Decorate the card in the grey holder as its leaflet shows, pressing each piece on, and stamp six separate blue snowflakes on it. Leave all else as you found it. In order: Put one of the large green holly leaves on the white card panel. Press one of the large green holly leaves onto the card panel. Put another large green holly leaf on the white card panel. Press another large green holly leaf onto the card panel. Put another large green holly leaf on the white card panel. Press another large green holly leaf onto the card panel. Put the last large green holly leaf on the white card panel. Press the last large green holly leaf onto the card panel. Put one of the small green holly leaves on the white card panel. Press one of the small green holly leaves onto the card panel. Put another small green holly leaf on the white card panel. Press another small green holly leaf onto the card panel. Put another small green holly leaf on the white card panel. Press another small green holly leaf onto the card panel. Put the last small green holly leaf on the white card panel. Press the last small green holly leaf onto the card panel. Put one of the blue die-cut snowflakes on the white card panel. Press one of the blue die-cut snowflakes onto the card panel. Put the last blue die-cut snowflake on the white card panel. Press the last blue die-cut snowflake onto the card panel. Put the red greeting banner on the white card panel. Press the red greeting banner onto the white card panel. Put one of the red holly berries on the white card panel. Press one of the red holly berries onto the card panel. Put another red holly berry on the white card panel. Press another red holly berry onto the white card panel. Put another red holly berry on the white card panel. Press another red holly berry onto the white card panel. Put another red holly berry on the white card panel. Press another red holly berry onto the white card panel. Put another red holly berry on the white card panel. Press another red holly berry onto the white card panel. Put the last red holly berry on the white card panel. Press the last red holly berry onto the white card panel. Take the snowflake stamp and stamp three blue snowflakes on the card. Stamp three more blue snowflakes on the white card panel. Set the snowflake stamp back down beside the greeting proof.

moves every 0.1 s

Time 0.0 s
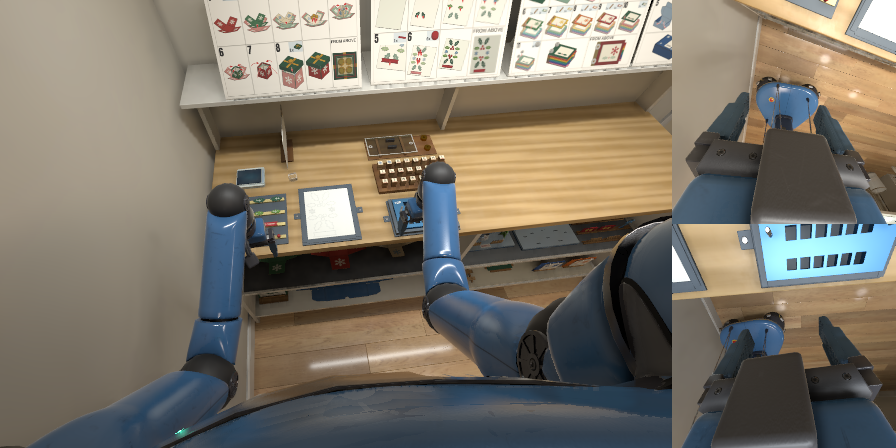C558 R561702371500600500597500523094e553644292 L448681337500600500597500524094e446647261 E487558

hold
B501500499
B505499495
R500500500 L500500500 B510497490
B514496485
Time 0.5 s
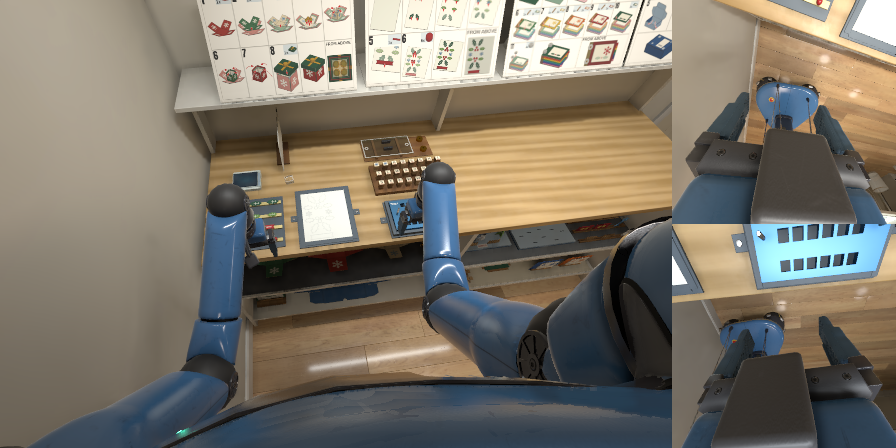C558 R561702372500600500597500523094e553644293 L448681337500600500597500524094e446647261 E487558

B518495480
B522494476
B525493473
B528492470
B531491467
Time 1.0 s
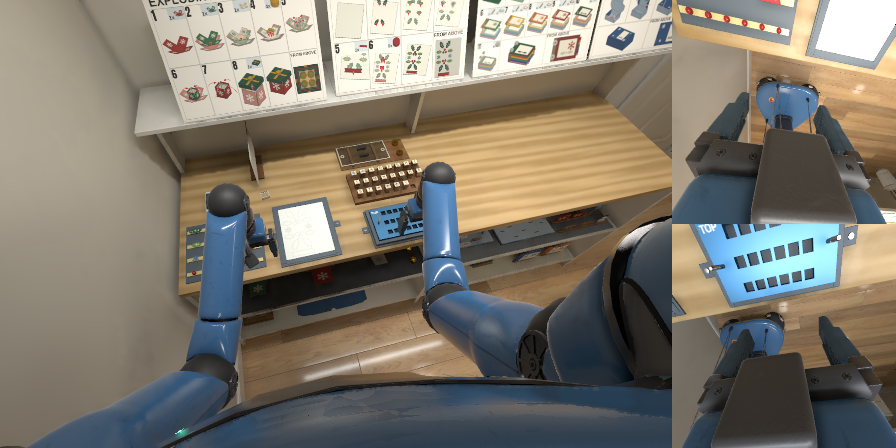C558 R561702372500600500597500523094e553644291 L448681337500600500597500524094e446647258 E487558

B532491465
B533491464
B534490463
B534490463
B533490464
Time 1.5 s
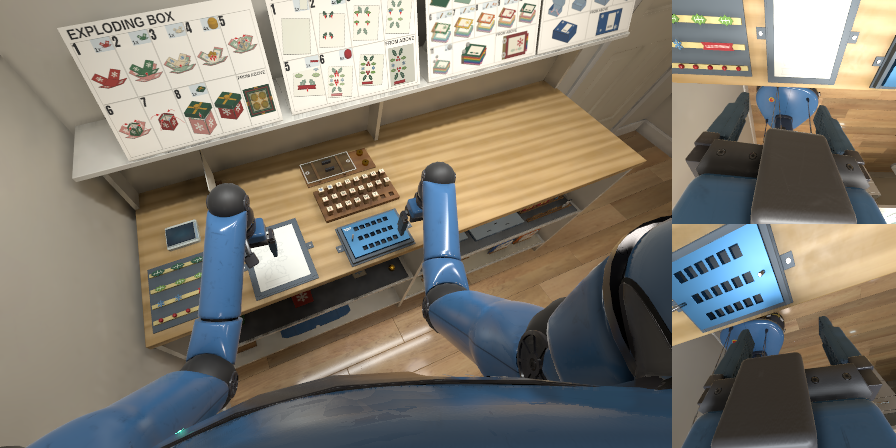C558 R561703371500600500597500523094e553644290 L448681337500600500597500524094e446647258 E487558

B532491465
B530492468
B527493471
B524493474
B521494477
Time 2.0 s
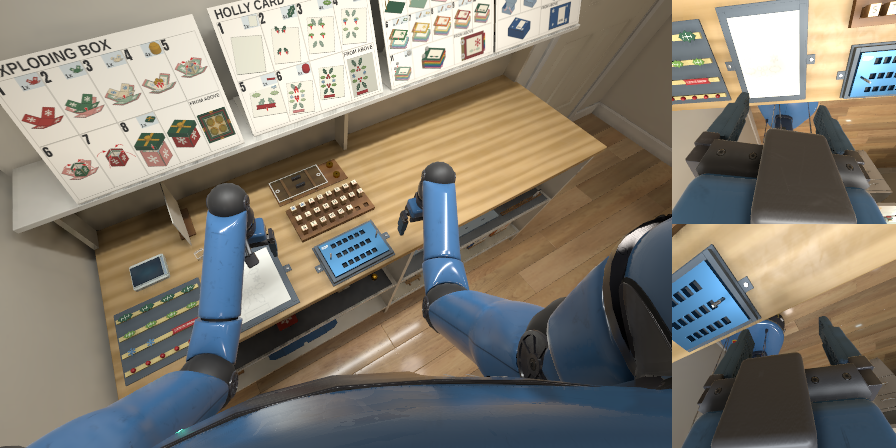C558 R561703371500600500597500523094e553644291 L448681337500600500597500524094e446646258 E487558

B517495482
B512497487
B507498491
B503499496
hold
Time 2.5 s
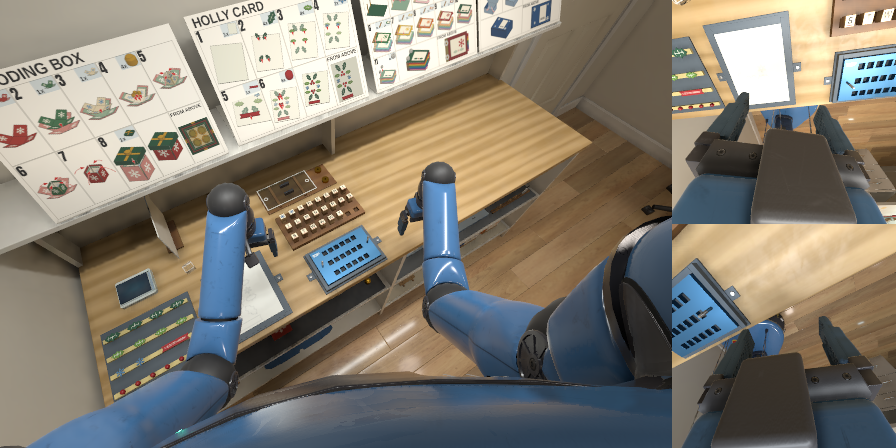C558 R561703371500600500597500523094e553644291 L448681337500600500597500524094e446646260 E487558

hold
hold
hold
hold
E507500
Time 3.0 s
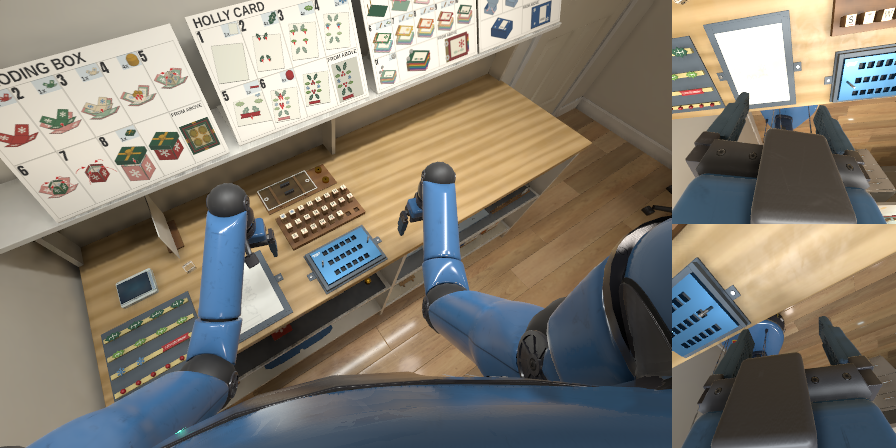C558 R561703371500600500597500523094e553644291 L448681337500600500597500523094e446647260 E487558

E529500
E561500
E592500
E608500
E605500
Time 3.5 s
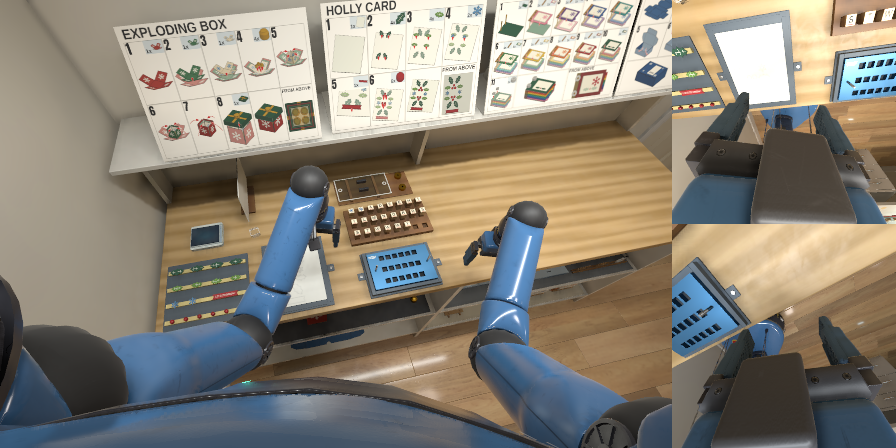C558 R612702336500600500599500483094e573644266 L494681349500600500599500483094e462647280 E510558

E582500
E548500
hold
hold
hold
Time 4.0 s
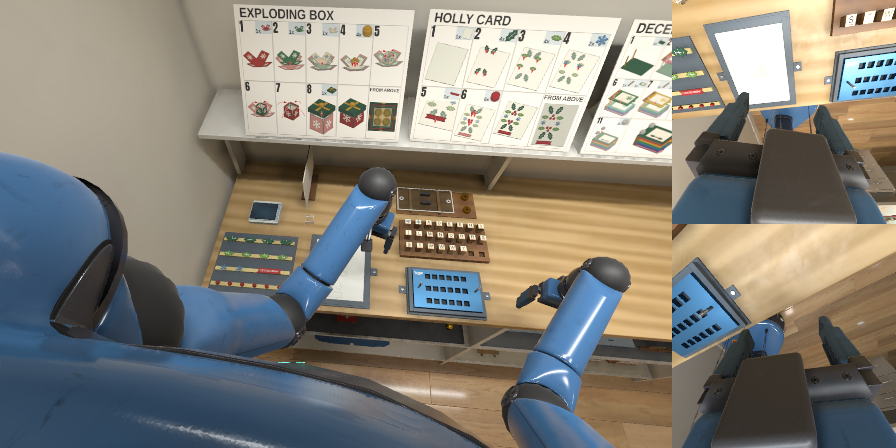C558 R632703309500600500592500462094e579644249 L521681347500600500592500462094e474647287 E523558

hold
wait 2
L493504503500492500460
L485510506500484500460
L478514508500481500460
L474516510500481500500
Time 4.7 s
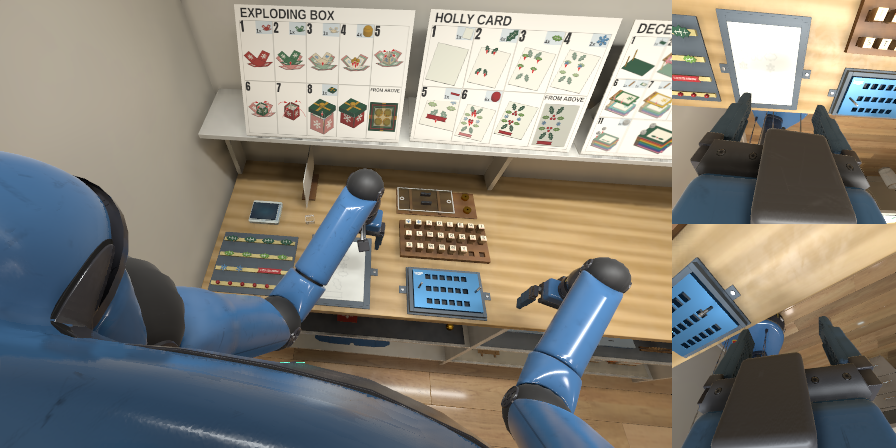C558 R632703309500600500592500462094e579644249 L513686350500600500599500484081e471647286 E523558

L472518511500481500460
L473518511500481500463
L473518510500481500500
L473517510501481500500
L473517511501481500500
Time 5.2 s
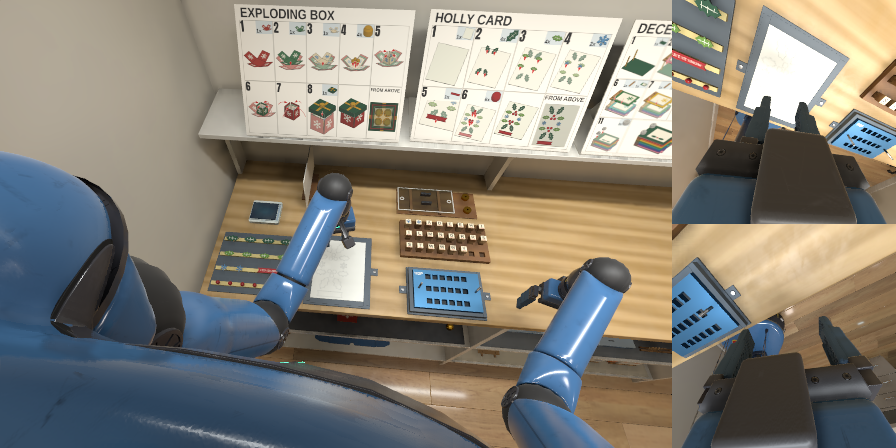C558 R632703309500600500592500462094e579644249 L498696356501600500598500521037e466649284 E523558

L473517511500481501500
L473517510500481501500
L473517511501482500500
L473518511500482500500
L473518510500481500500
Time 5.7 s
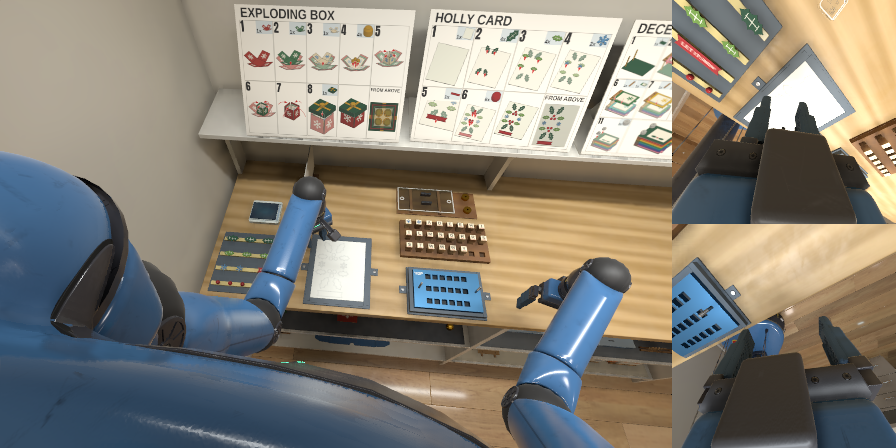C558 R632703309500600500592500462094e579644249 L483706362500600499583500555037e462649285 E523558

L473517511501481500500
L473517511501481500500
L473517511500481501500
L473517511500482501500
L473517511500482500500
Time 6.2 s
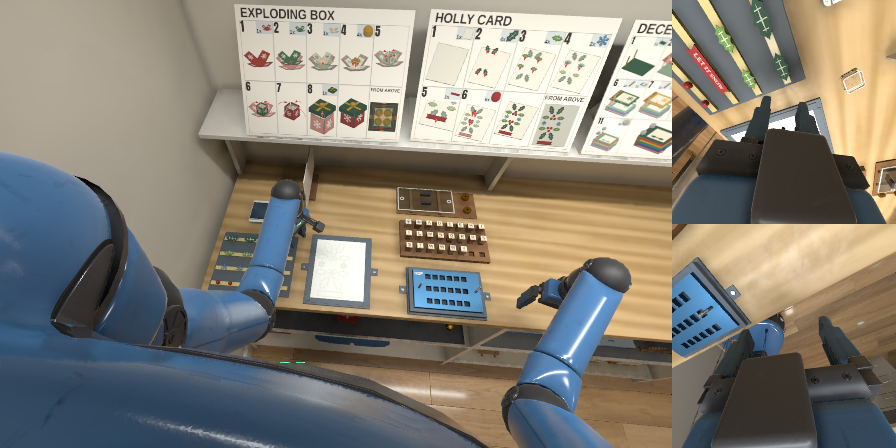C558 R632703309500600500592500462094e579644249 L468716368500600499558500581037e459648289 E523558

L474517510500481500500
L479513508501483500500
L485509505501487500500
L492504503500493501500
L498500501500498501500
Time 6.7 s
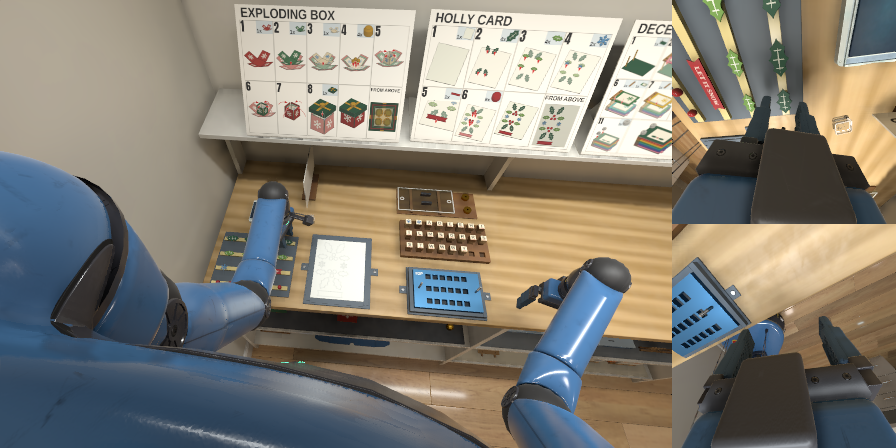C558 R632702309500600500592500462094e580644249 L459722372500600500537500593037e457646294 E523558

hold
hold
L501506500
L501512500500499500500
L501511500
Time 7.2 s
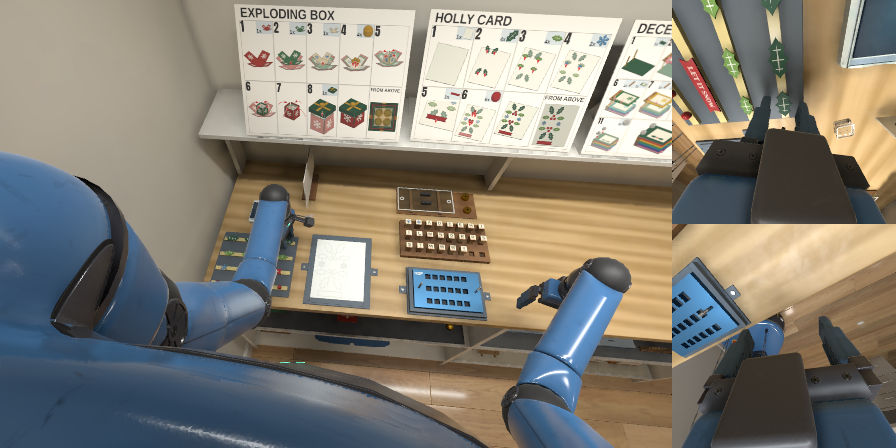C558 R632702309500600500592500462094e579644249 L459725372500600500536500593037e457646295 E523558

L501507500
hold
hold
L500499500501500500463
hold
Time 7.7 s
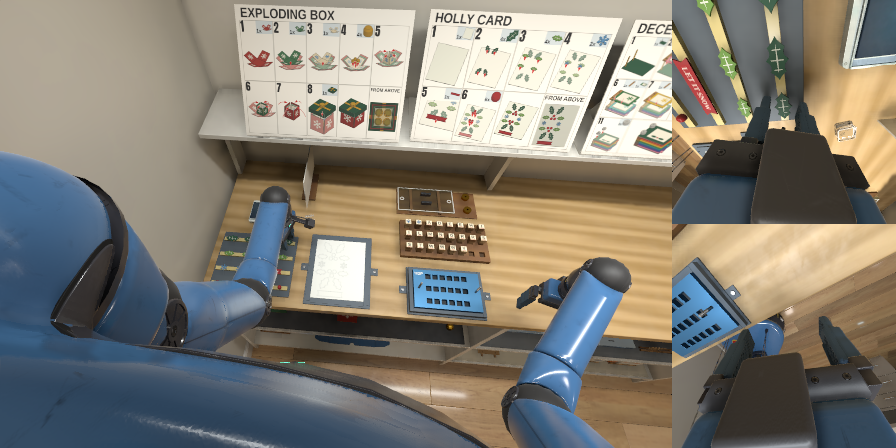C558 R632703309500600500592500462094e579644249 L460726372500600500536500593037e457646295 E523558

L499500499
hold
L500500500
hold
L500500500
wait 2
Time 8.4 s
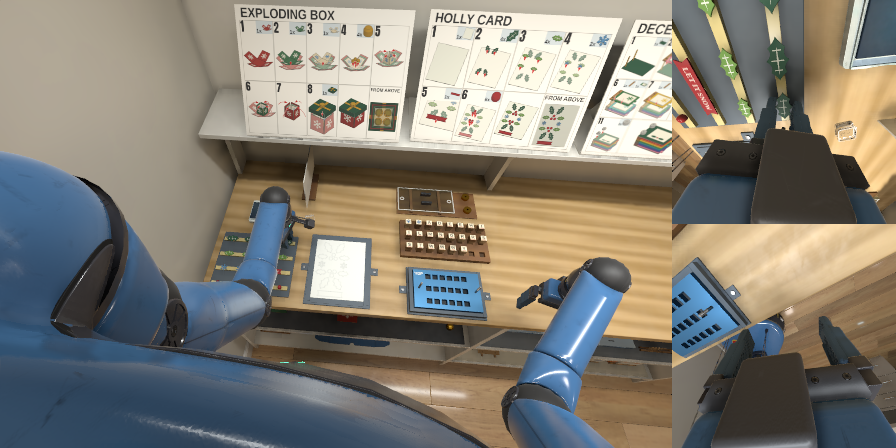C558 R632703309500600500592500462094e579644249 L460726372500600501536500593023e457646294 E523558

L500493500
L501487500500499500500
L507487499499492500500
L514490498499485500500
L521492498500483500500
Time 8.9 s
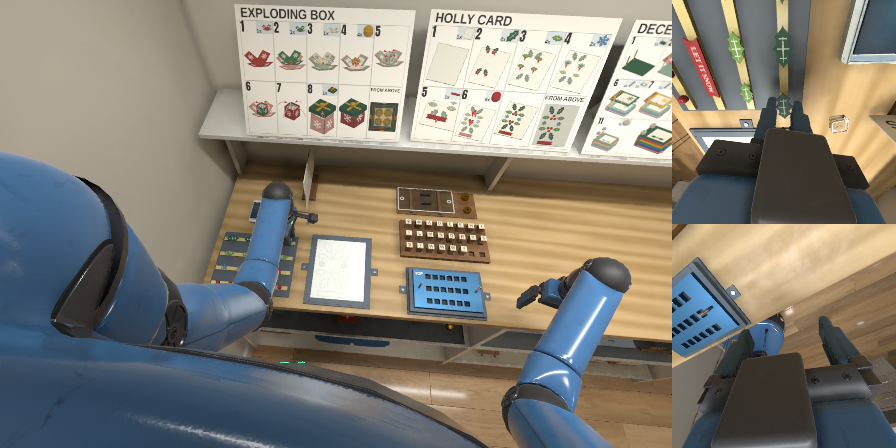C558 R632702309500600500592500462094e580644249 L463721372500600500525500597023e458647293 E523558

L526493498500482499500
L528494498500482499500
L528496498500483500500
L527499497500483500500
L527500497500482500500
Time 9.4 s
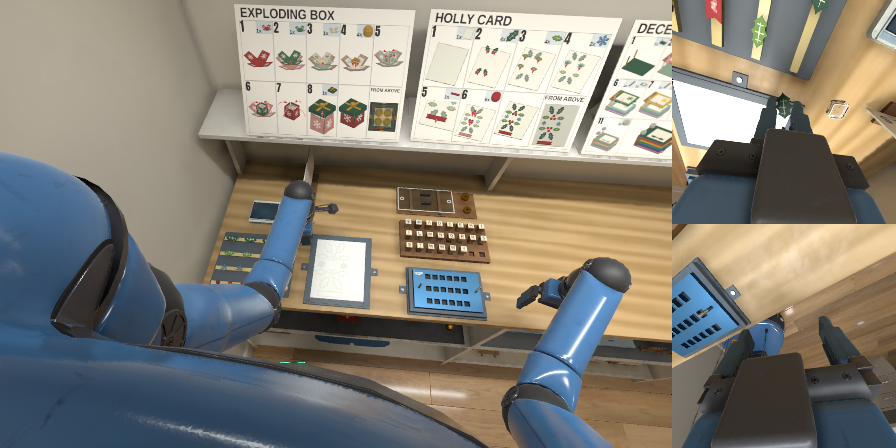C558 R632703309500600500592500462094e579644249 L478719370500600500491500600023e462646293 E523558

L528501497500482500500
L527502497500483499500
L527503497500483499500
L528503498500482500500
L528506498500482500500
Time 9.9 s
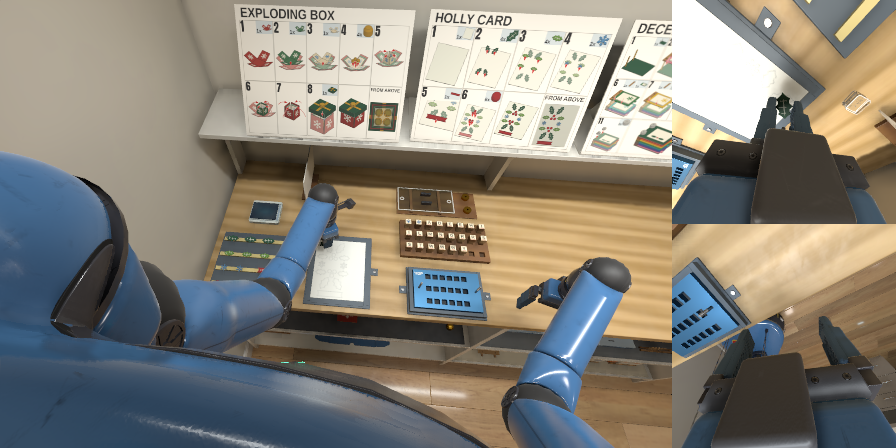C558 R632702309500600500592500462094e579644249 L493720369500600500457500590023e467645295 E523558

L526509497500483500500
L521509498501485500500
L515507499501487499500
L507504499500493499500
hold
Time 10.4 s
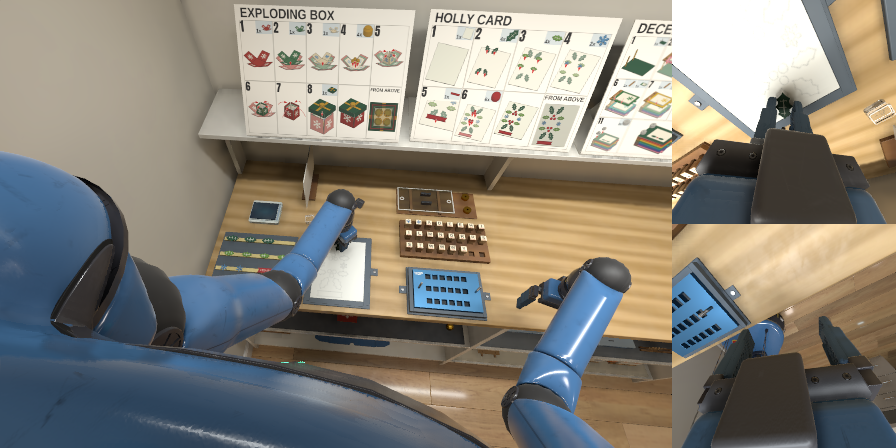C558 R632703309500600500592500462094e579644249 L503724368500600500436500577023e471643298 E523558

hold
hold
hold
L501504499
L501509499
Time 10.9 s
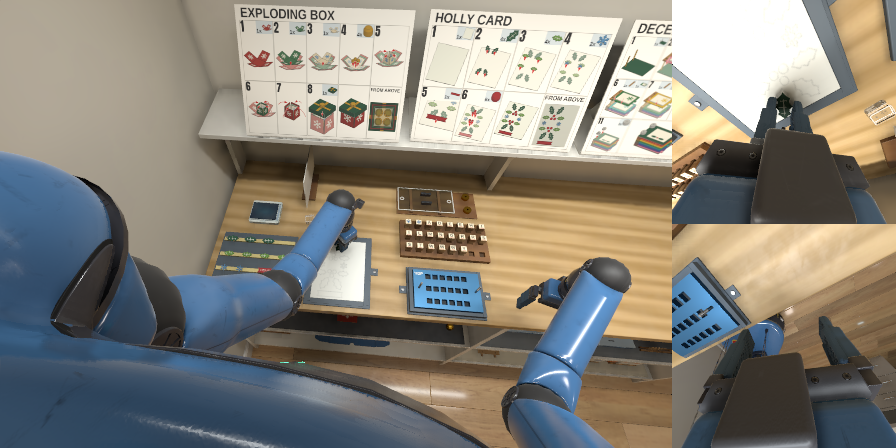C558 R632703309500600500592500462094e579644249 L503725368500600500436500577023e472643298 E523558

L501508500
L500504500500499500510
L500501500500499500506
hold
hold
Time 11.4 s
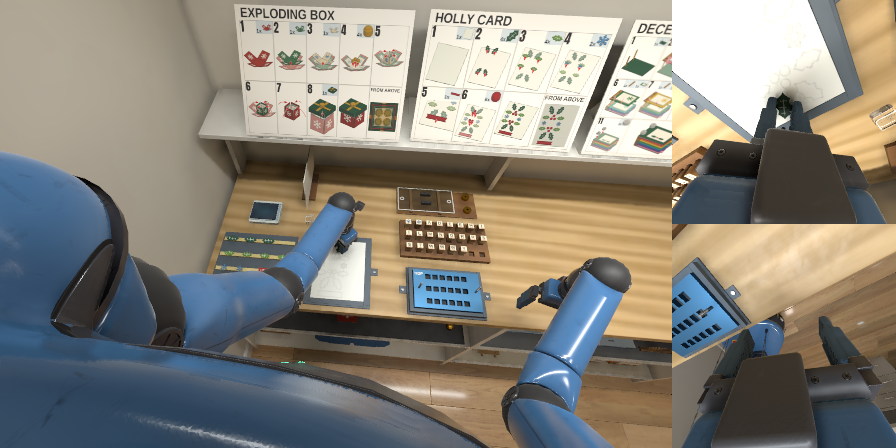C558 R632703309500600500592500462094e579644249 L504727368500600500436500577024e472643299 E523558

hold
hold
hold
hold
L500495500
L499492501
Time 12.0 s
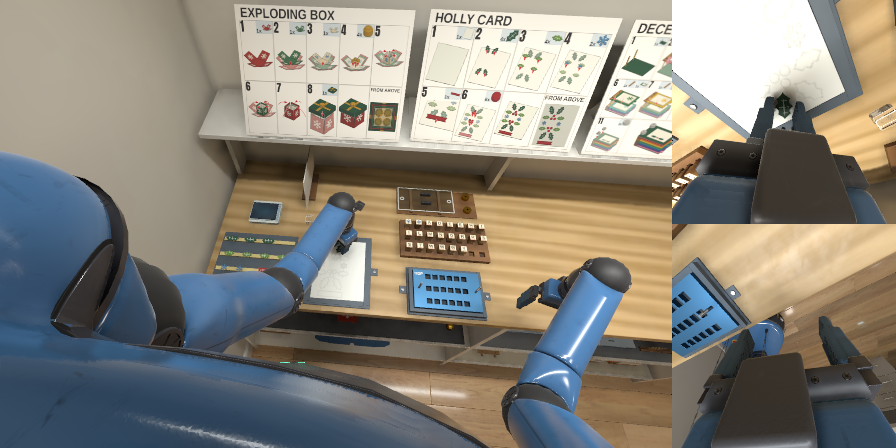C558 R632703309500600500592500462094e579644249 L504727368500600500436500577029e472643299 E523558

L493495507
L489500512
L492505509
L497508503
L500505500
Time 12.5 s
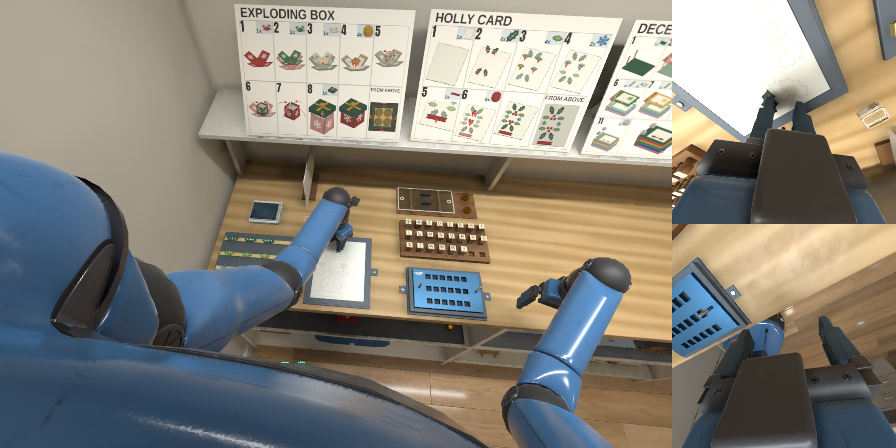C558 R632702309500600500592500462094e580644249 L501727372500600500436500577029e472641302 E523558

hold
hold
hold
L500497500
L498491500500501500508
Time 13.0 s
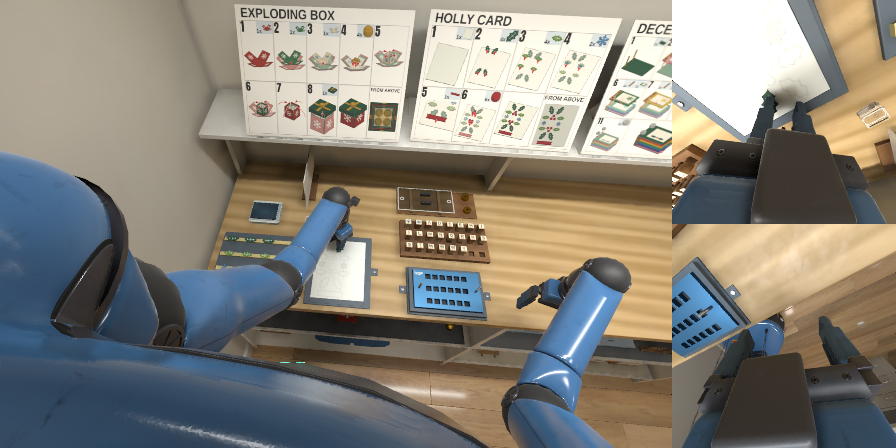C558 R632703309500600500592500462094e579644249 L500727372500600500436500577029e472641302 E523558

L488487500500506500500
L474487500500510500500
L462488500501511500500
L454490500500512500500
L450494501500512501500
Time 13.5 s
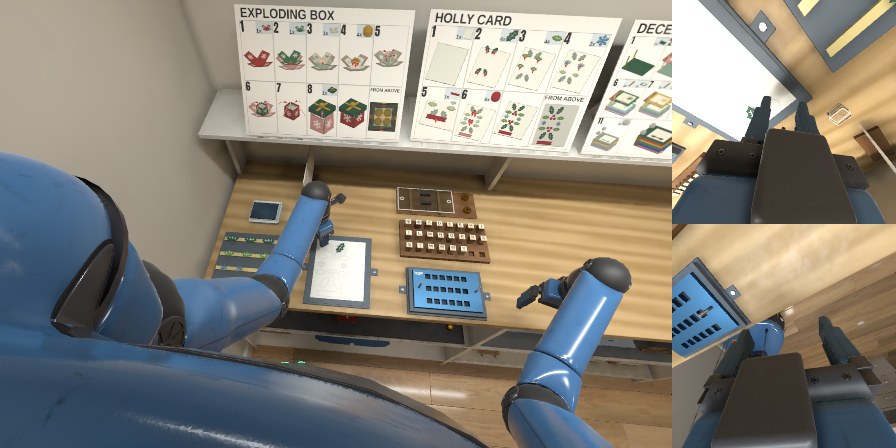C558 R632702309500600500592500462094e579644249 L485720372501600500450500587037e464645296 E523558

L450496502500512501500
L451498501500512500500
L451499502500512500500
L451502501500512501500
L452505501500511501500
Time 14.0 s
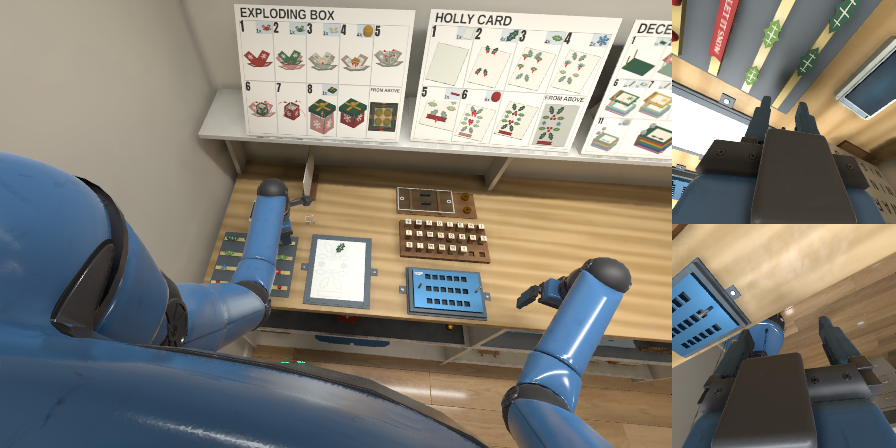C558 R632703309500600500592500462094e579644249 L457719373500600500472500596037e456646294 E523558

L461507501500510501500
L473507501500509500500
L486504500
L496501500500501501500
hold
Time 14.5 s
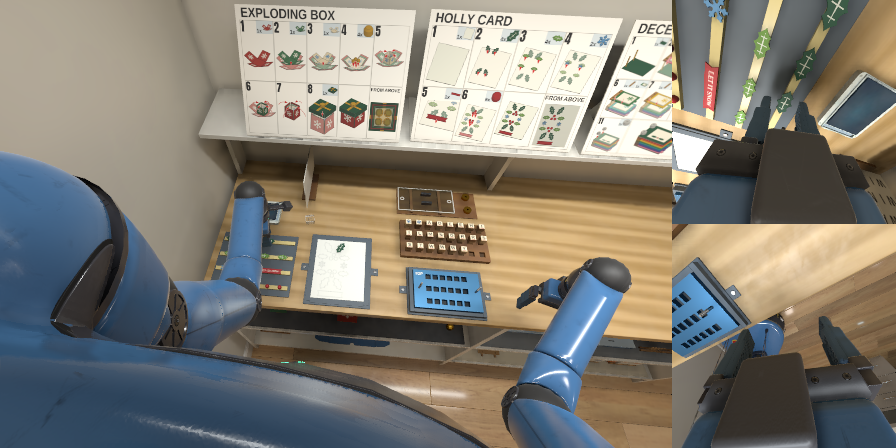C558 R632702309500600500592500462094e580644249 L444722373500600500484500599037e452646295 E523558

hold
L499505500500498500500
L498510500500497500500
L499510500
L500506501
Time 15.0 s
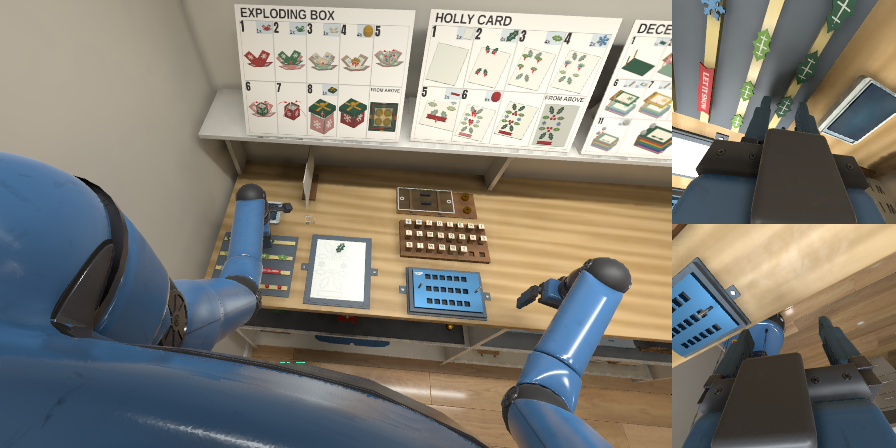C558 R632702309500600500592500462094e580644249 L444725373500600500481500598037e452645296 E523558

L500503500
hold
L500500499
L500499500500500500463
hold
L500500500
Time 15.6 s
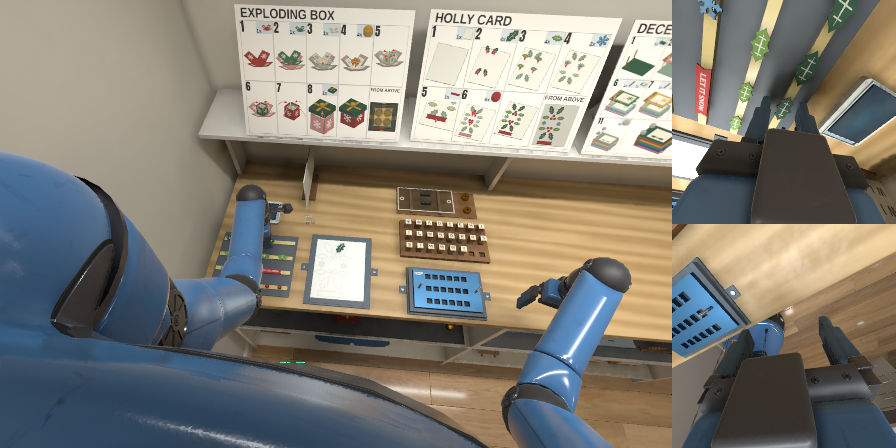C558 R632703309500600500592500462094e579644249 L444726373500600500481500598037e452645297 E523558

hold
hold
hold
hold
hold
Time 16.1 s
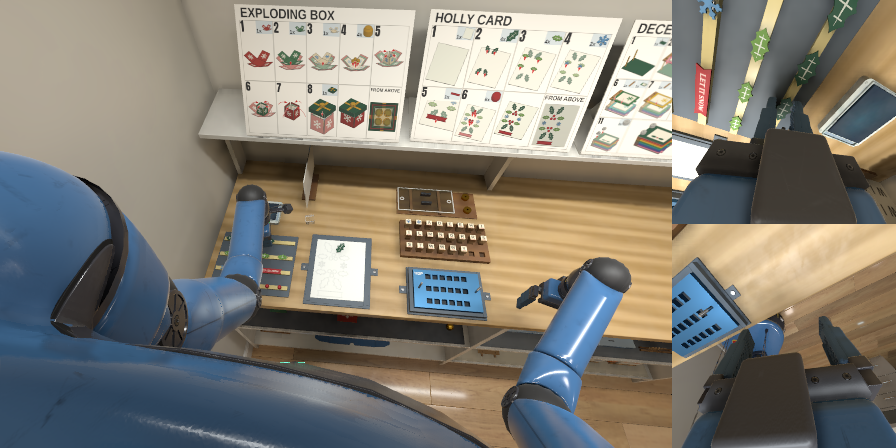C558 R632703309500600500592500462094e579644249 L444726373500600500481500598023e452645297 E523558

L500493500
L501487500500501500500
L508488499500507500500
L516491498500514500500
L524492498500518500500
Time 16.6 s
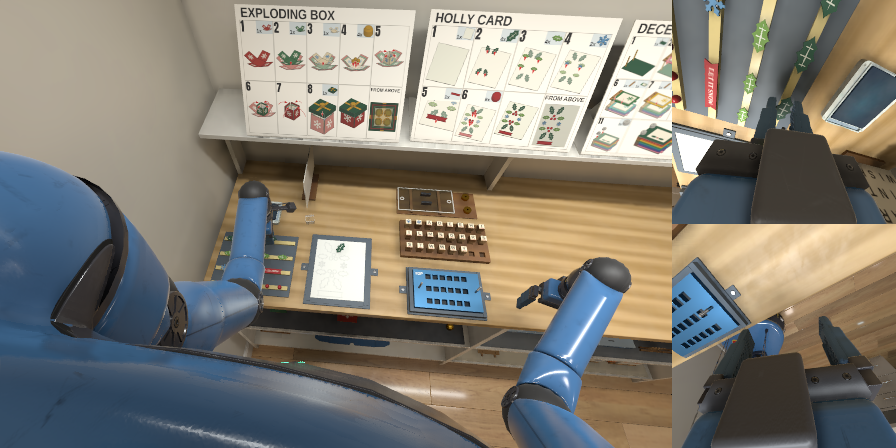C558 R632702309500600500592500462094e580644249 L447721373500600500492500600023e453646294 E523558

L529492498500518500500
L531494498500517500500
L531497497500517499500
L531499497499518499500
L531500498499518500500
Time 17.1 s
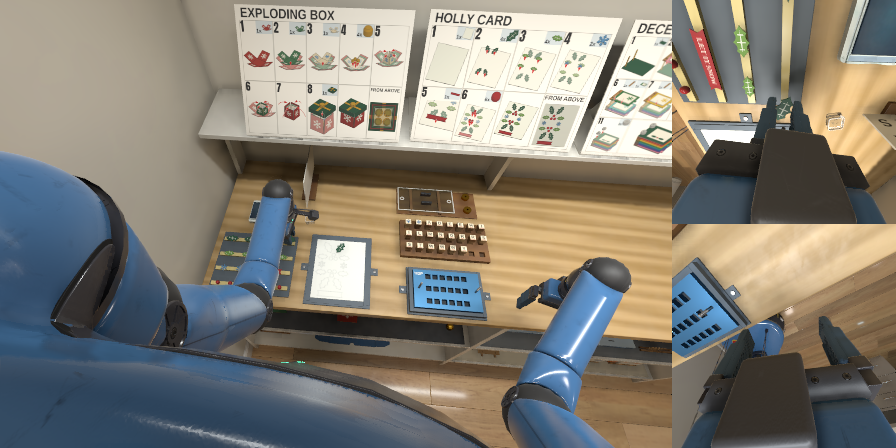C558 R632703309500600500592500462094e579644249 L464719371500600500527500596023e458647293 E523558

L531501498500517500500
L531502497500517499500
L531502497500518499500
L531503498500518500500
L531507498500517500500
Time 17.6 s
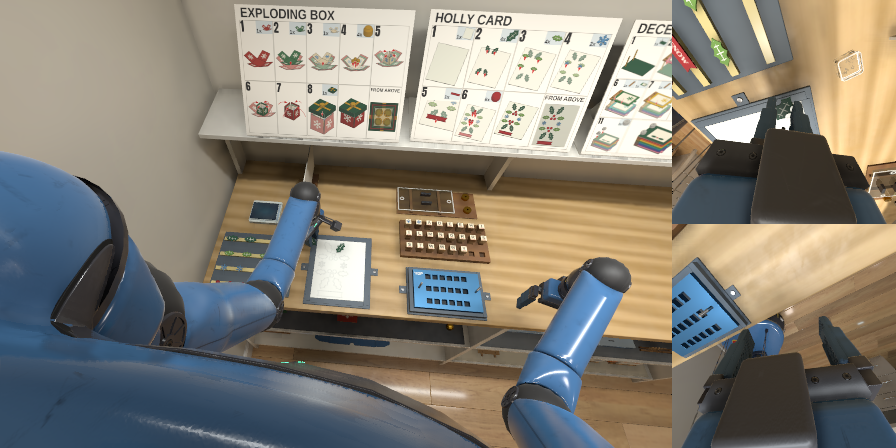C558 R632703309500600500592500462094e579644249 L482720370499600500558501582023e463646294 E523558

L529509498500517499500
L524509498500515499500
L517507498500512500500
L509504499500507500500
hold
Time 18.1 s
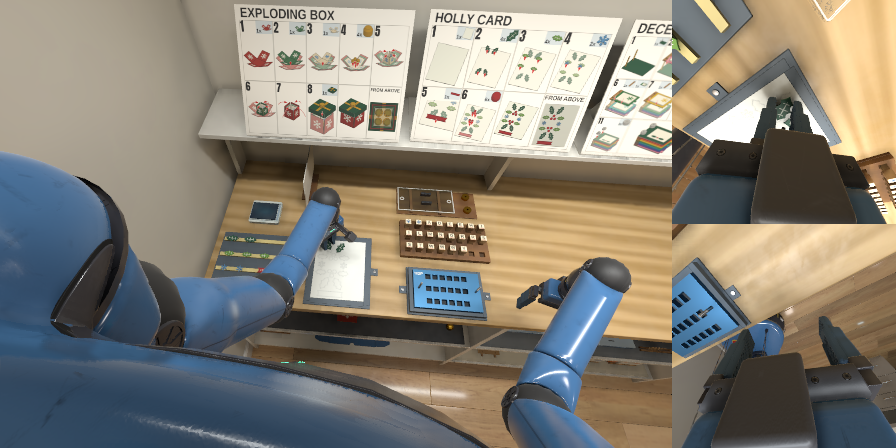C558 R632703309500600500592500462094e579644249 L493725369499600499576501565023e468644297 E523558

hold
hold
hold
hold
L500504500
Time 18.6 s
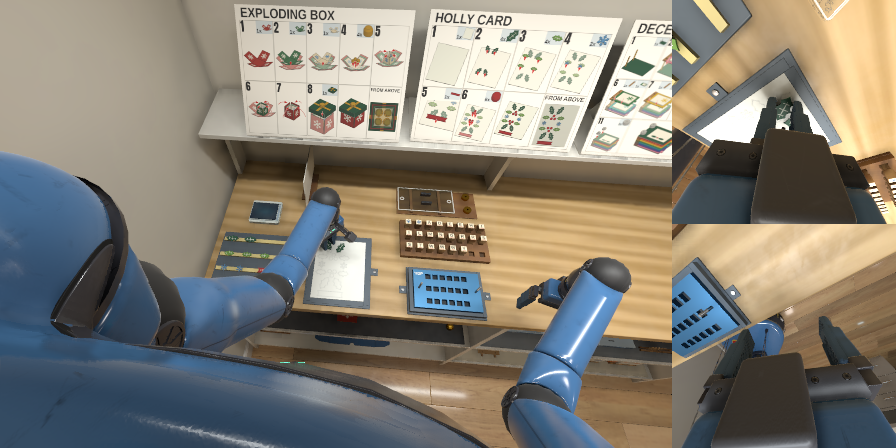C558 R632703309500600500592500462094e579644249 L493725369500600499576501565023e468644297 E523558

L500508499501500500500
L500507499
L500505500500500500510
L500502501500500500506
hold
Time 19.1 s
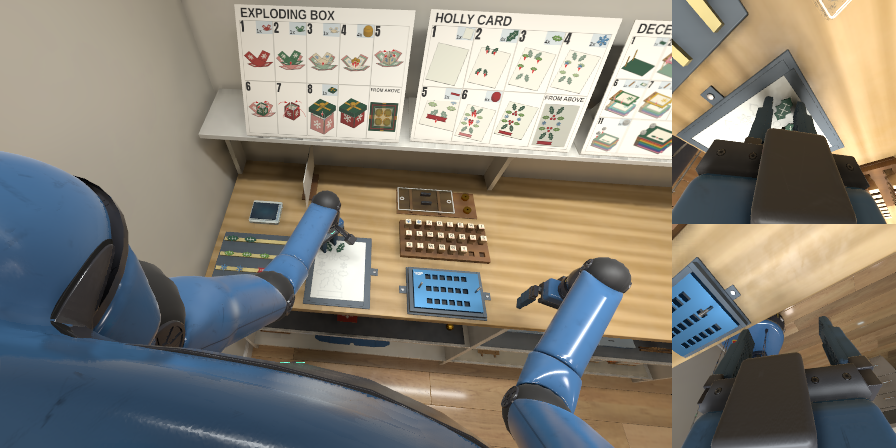C558 R632702309500600500592500462094e579644249 L493728369500600500576500565033e468644298 E523558

hold
hold
hold
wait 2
L500495499
L499492498
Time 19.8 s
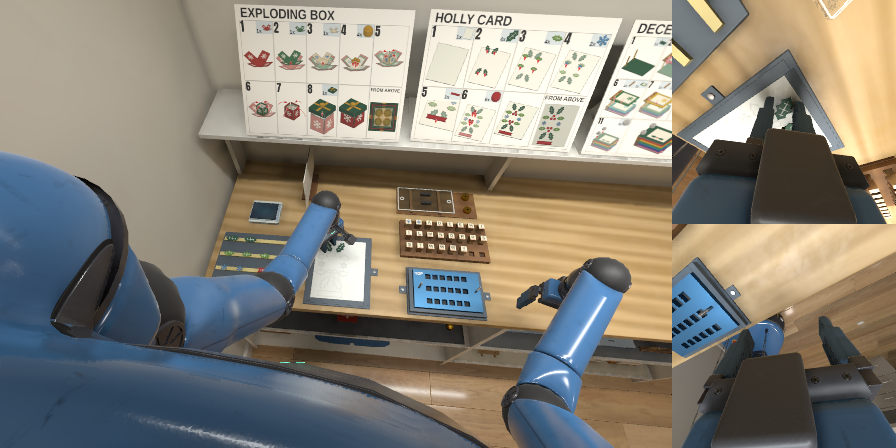C558 R632703309500600500592500462094e579644249 L493727369500600500576500565029e468644297 E523558

L493495494
L487500490
L490504492
L497506497
hold
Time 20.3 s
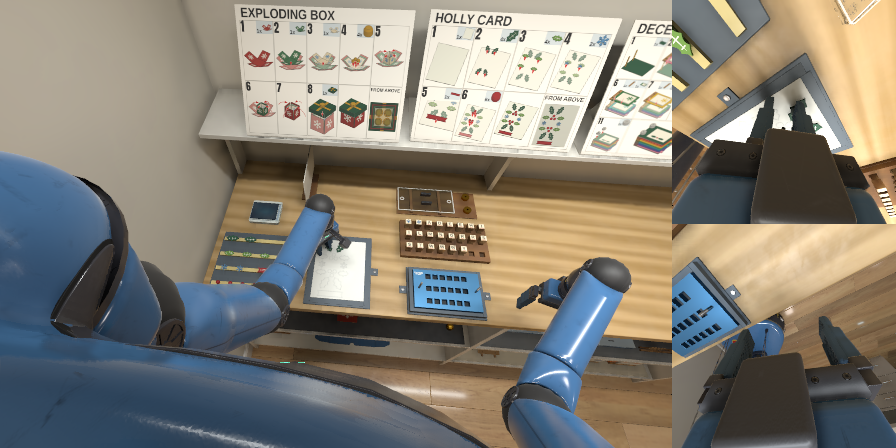C558 R632702309500600500592500462094e580644249 L489727366500600500576500565029e466646293 E523558

hold
hold
L500496500
L498491500500499500509
L490489501500493500500
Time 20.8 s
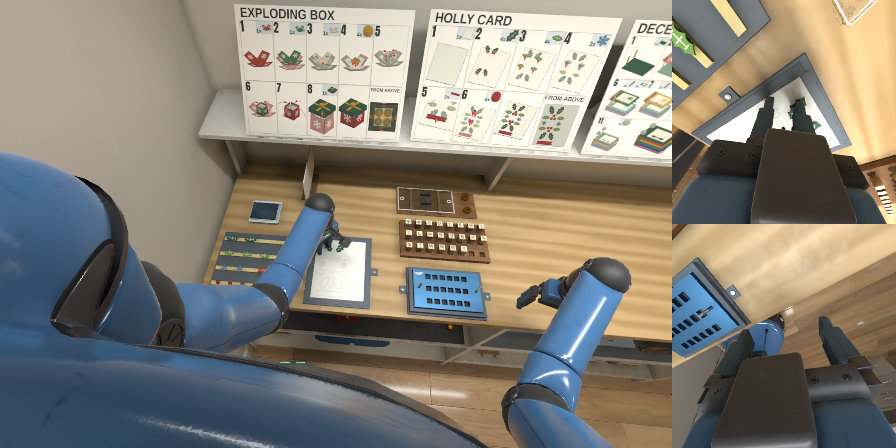C558 R632703309500600500592500462094e579644249 L489725366500600500576500565029e465646292 E523558

L481490502500486500500
L471490504500483500500
L465491505500483500500
L462493505500483500500
L462495505500483500500
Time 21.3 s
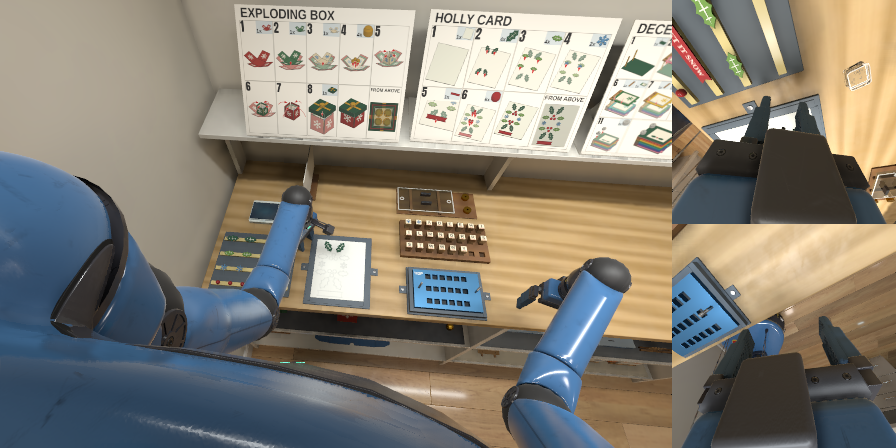C558 R632702309500600500592500462094e579644249 L473720368500600500552500585038e460648290 E523558

L463496506500483500500
L463498506500483500500
L462498505500483500500
L463499505500483501500
L463500505500483501500
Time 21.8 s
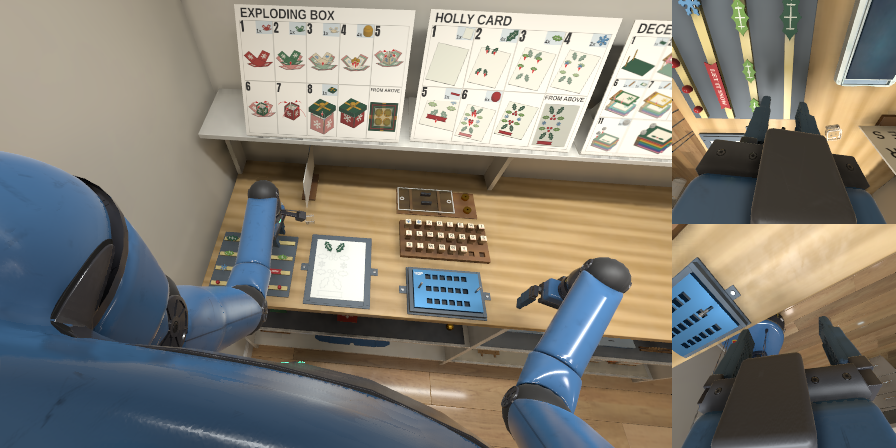C558 R632703309500600500592500462094e579644249 L452719371500600500522500598038e454647292 E523558

L462501505500483500500
L462503505500483500500
L464505505500484501500
L471506504500486501500
L480505503500488500500
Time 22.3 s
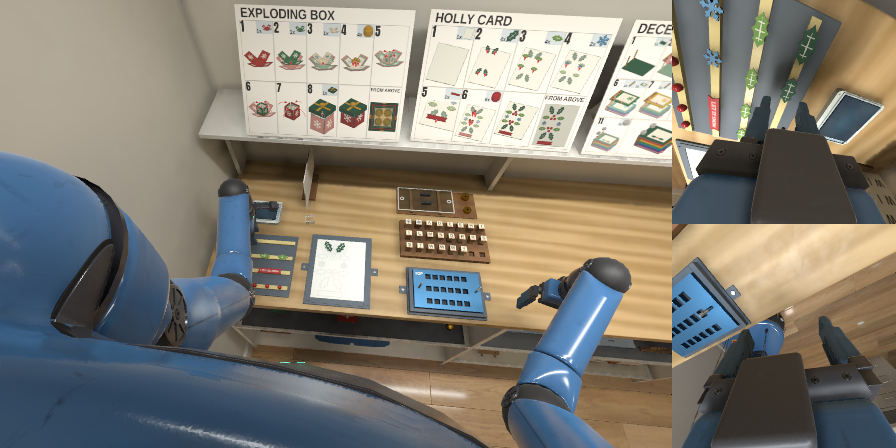C558 R632702309500600500592500462094e580644249 L432721374500600500490500600038e448645297 E523558

L490503501500493500500
hold
hold
L500499500
hold
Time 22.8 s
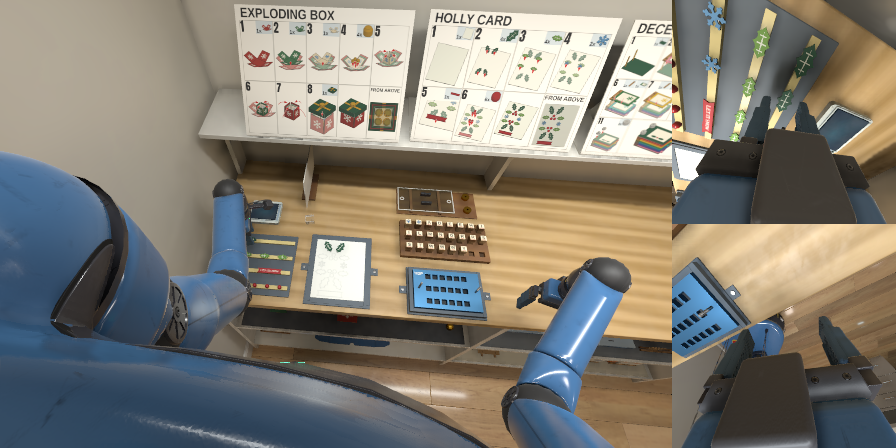C558 R632703309500600500592500462094e579644249 L429722374500600500484500599038e447644298 E523558

hold
L499506500500498500500
L499511500500496500500
L500510500
L500506501
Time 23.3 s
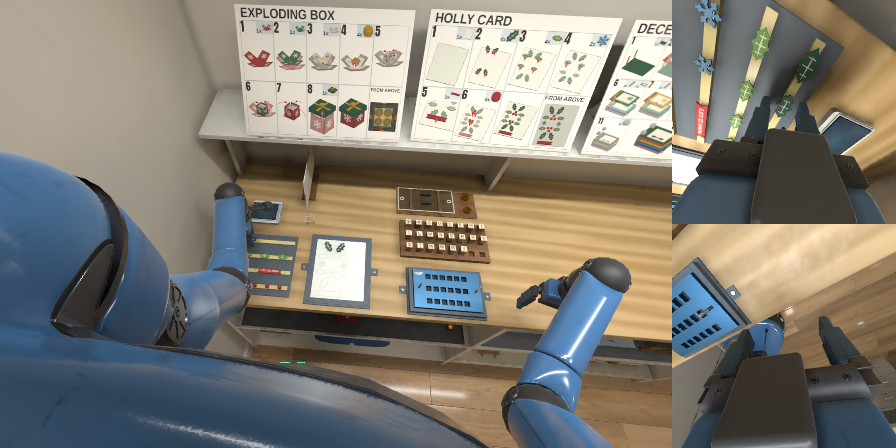C558 R632703309500600500592500462094e579644249 L429726374500600500481500598038e447644300 E523558

L500503500
hold
hold
L500499500500500500462
hold
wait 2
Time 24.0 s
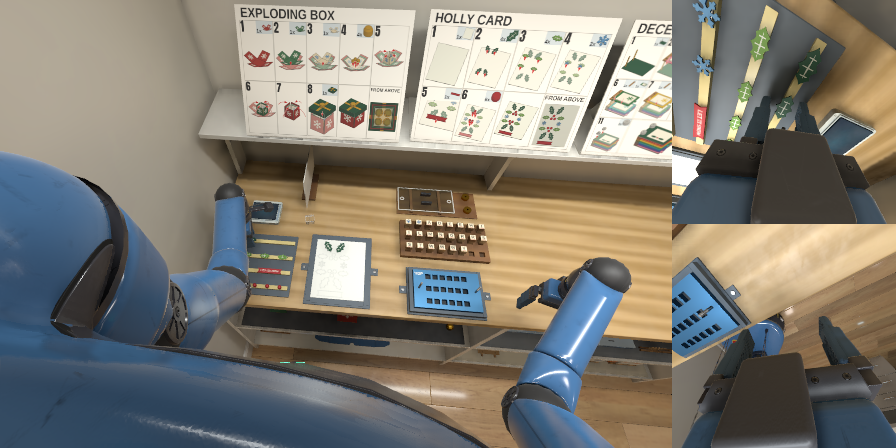C558 R632703309500600500592500462094e579644249 L429726374500600500481500598035e447643300 E523558

hold
hold
hold
hold
L500494500
